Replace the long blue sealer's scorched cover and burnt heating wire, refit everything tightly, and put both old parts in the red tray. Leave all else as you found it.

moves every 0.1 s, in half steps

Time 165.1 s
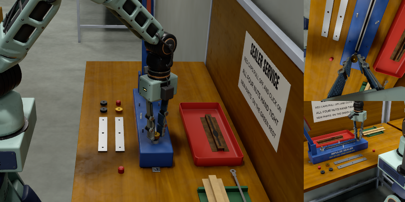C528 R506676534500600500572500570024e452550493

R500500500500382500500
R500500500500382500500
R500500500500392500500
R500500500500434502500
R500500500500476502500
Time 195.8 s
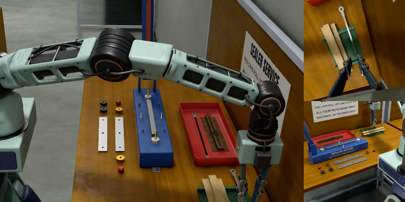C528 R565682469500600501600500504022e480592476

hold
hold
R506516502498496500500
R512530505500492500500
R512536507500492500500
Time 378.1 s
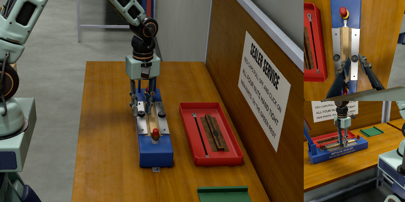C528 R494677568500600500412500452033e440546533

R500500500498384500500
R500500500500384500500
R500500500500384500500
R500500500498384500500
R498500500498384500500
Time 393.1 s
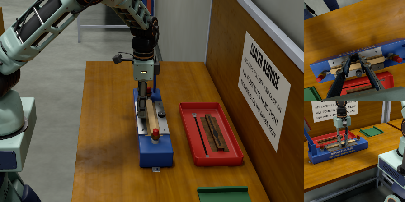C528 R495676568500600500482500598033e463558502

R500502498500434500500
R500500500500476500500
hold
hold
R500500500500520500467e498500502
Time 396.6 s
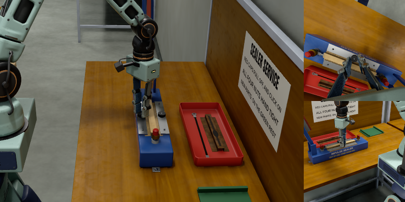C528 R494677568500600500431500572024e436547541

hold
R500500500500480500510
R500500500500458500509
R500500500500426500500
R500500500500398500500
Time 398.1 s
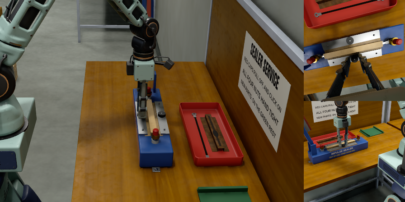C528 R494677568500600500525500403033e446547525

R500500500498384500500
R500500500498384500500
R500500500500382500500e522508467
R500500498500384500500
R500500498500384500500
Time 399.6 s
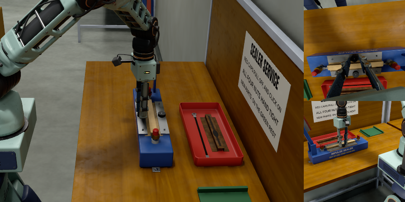C528 R495676568500600500466500594034e464560500

R500500500500476500500
hold
hold
R500500500500520500467
R500500500500542500500
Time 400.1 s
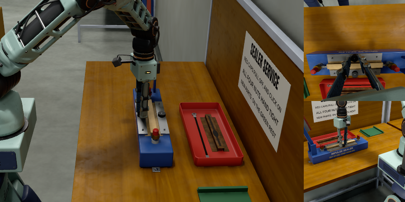C528 R495676568500600500472500596026e465560499

R498502500500574500500
R500504500500602500500
R500506500500614500500
R500508500500616500500
R500508500500616500500
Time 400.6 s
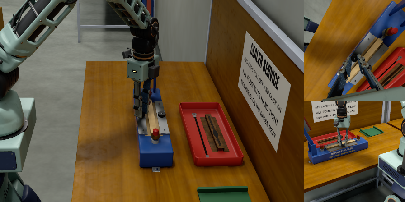C528 R494677568500600500563500578023e459554507

R500508502500616500500
R500508502500618500500e482488531
R500508502500620500500e482488531
R502508502500618500500e482490531
R502508502500620500500
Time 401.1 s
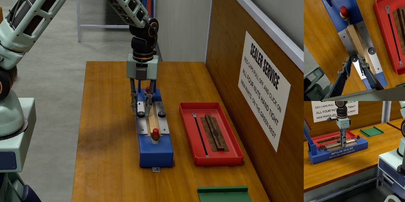C528 R494677568500600500598500482025e453550516

R502508502500622500500
R502506500500620500500
R502506500500622500500
R500506498500620500500
R498506498500618500500
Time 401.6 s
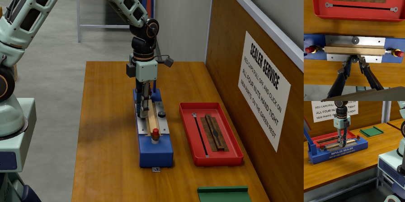C528 R495677568500600500530500405026e447548524

R498506498500620500500
R498504500500622500500
R498504500500618502500
R498504502502618500500
R500504502500620500500
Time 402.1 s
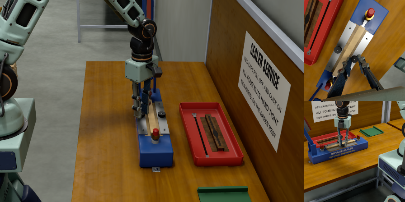C528 R494677568502600501429502430025e442546530

R500506502500622504500
R500506502502620504500
R502506502502620504500
R502506504502612502500
R502506504500572500500
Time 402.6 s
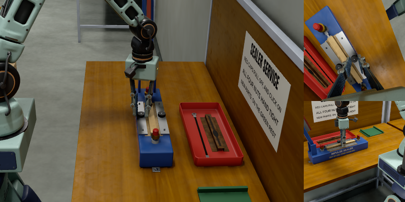C528 R494678568501600501403501524025e438547537

R502506502498530502500
hold
hold
R502506500500534500500
R502506500500562500500e498502508
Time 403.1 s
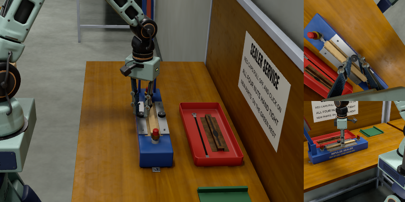C528 R494678568501600500410500544024e437547539

R502506498500548502500
R500506494
R498506494
hold
R498506494498508500500
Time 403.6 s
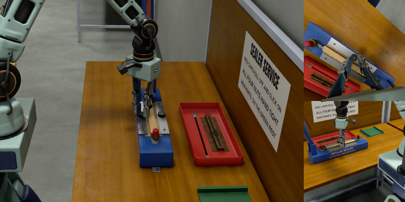C528 R495678569501600501417500556023e437547539

R498506494498536502500
R498506494500560502500
R496506494500546502500
hold
R496506496498506504500
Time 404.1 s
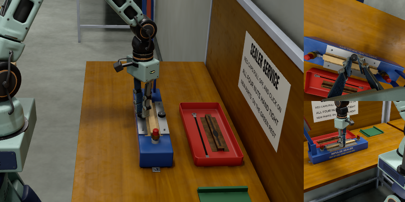C528 R495678568501600501437500578023e435547541

hold
hold
R496500494498502502510
R494496494498498502500
R496494494498482502500
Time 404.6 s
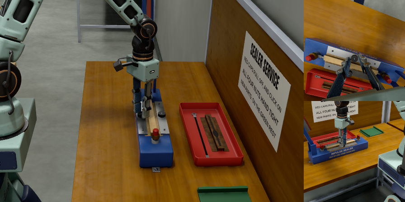C528 R494677568500600500436500577033e435547541

R500498500500460500500
R500500500500432500500
R500500500498408500500
R500500500498398500500
R500500500500396500500
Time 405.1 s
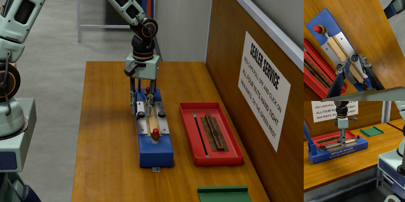C528 R494677568500600500401500512033e438547537

R500500498500396500500
R500500500500396500500
R500500500500398500500
R500500500500396500500
R500500500498396500500
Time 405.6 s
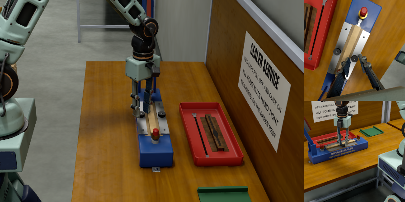C528 R494677568500600500435500424033e441546531

R500500500498396500500
R500500500500398500500
R500500498500396500500
R500504500500396500500
R500506500500404500500
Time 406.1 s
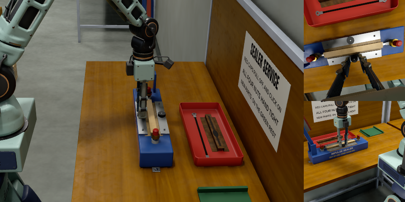C528 R494677568500600500526500404033e445547526

R500504500500440500500
hold
hold
hold
R500500500500500500467
hold
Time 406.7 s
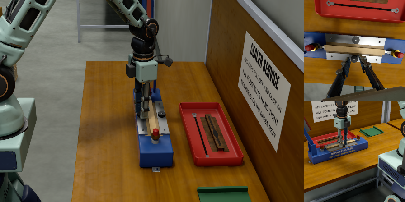C528 R494677568500600500543500410033e446547524

hold
hold
hold
hold
R500500500500508500500
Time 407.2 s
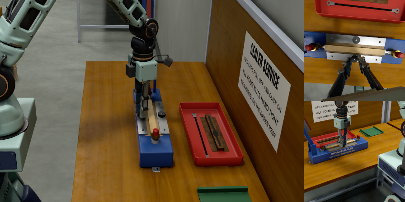C528 R494677568500600500543500410024e446547524

R500502500500542500500
R498502500500574500500
R498502502500558500500
hold
hold
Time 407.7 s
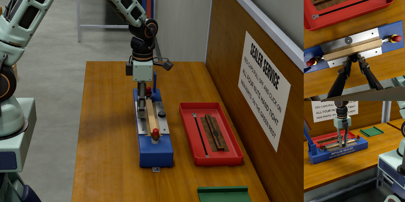C528 R494677568500600500508500400024e445547527

hold
R500502502502542500500e500500502
R500502502502576500500
R500502502502558502500
hold
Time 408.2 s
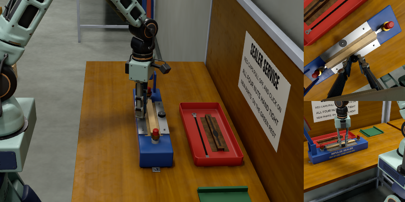C528 R494677568500600500474500403024e444547528

R500502502500508500500
hold
hold
R500500502500504500510
R500500502500502500508
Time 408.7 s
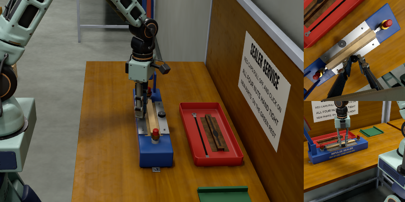C528 R494677568500600500472500404024e444547528

hold
hold
hold
hold
Re491500513
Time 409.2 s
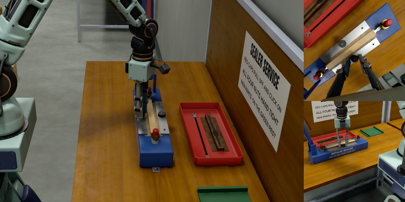C528 R494678568500600500471500404032e444547529

Re487498519
R500488500
R500472498
R498454498
R496442498
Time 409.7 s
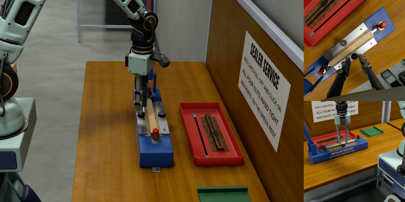C528 R494670568500600500471500404032e439545529

R484430493
R469424488
R453422481
R440428475
R436432474500500502500
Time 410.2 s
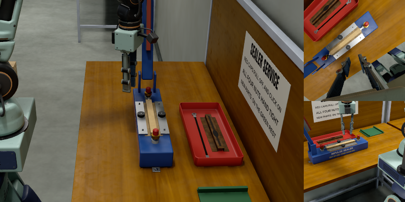C528 R482650563501600500471500404032e422536520

R436436476
R445444479
R455454483
R471470488
hold
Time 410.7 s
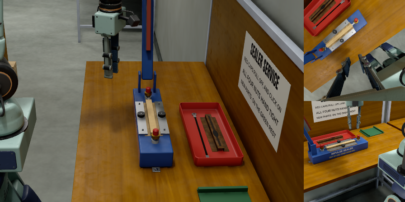C528 R471638558501600500471500404032e405533511

hold
hold
hold
hold
hold
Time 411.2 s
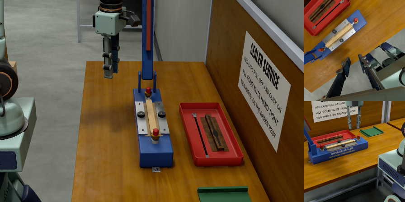C528 R471638558500600500471500404032e405533511

hold
hold
hold
hold
hold
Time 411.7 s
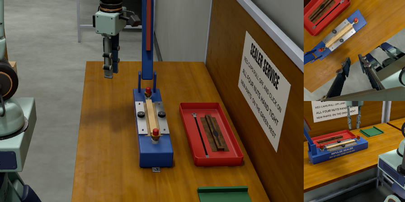C528 R471638558500600500471500404032e405533511

done
